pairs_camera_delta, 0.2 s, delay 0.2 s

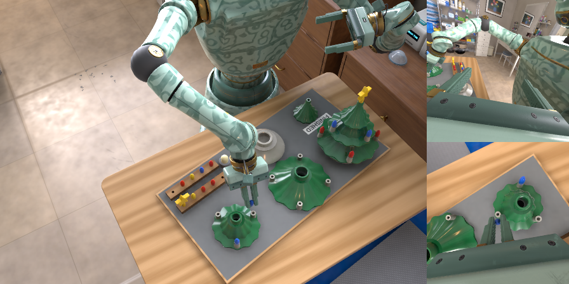R 104 164 1148, 18 85 49, -94 29 -15, 12. L 313 -303 1171, -98 17 13, -8 -84 54, 110. Base. Camera 1115, -5 -57 -82

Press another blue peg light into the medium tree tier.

R: position x=+3 y=+10 z=-2 grip=-12 | L: position x=+0 y=+0 z=+0 | base forward=+0 left=+0 turn_left=+0.0
